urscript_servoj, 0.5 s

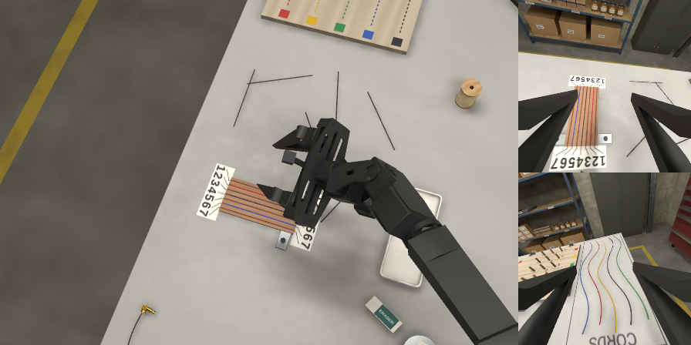R joints -101 -9 135 66 81 64, 197 -733 171, 91 -6 -41, -14 -98 -16, 66. L joints 54 25 89 127 -37 84, 478 67 122, 73 -18 -65, -14 -98 12, 63. Camera 370 389 941, 14 -35 -93, -97 -24 -6
servoj([-1.7606, -0.1500, 2.3584, 1.1579, 1.4148, 1.1139]) # right
rq_move(0) # right
servoj([0.9366, 0.4297, 1.5560, 2.2170, -0.6492, 1.4710]) # left
rq_move(13) # left

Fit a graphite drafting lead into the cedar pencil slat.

servoj([0.9629, 0.3475, 1.5662, 2.2151, -0.6523, 1.4696]) # left
rq_move(2) # left
